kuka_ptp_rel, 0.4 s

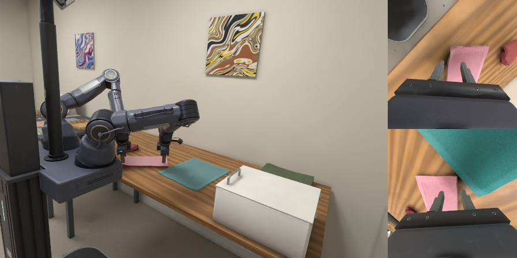R joints 43 63 51 109 -93 41 -72, 496 -152 71, 28 27 -92, -66 -64 -39, 41. L joints -22 65 25 120 -87 62 73, 335 18 71, 29 27 -92, 67 63 40, 41. Torso joints 592. Base. Camera -431 -942 550, 82 52 -23, 55 -83 8

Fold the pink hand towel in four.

R: PTP_REL {A1 -3.21, A2 -1.49, A3 0.56, A4 -1.20, A5 4.22, A6 4.62, A7 3.83}
R: GRIP(44.7)
L: PTP_REL {A1 5.75, A2 -5.14, A3 0.73, A4 1.65, A5 -0.66, A6 -4.32, A7 -9.82}
L: GRIP(44.6)
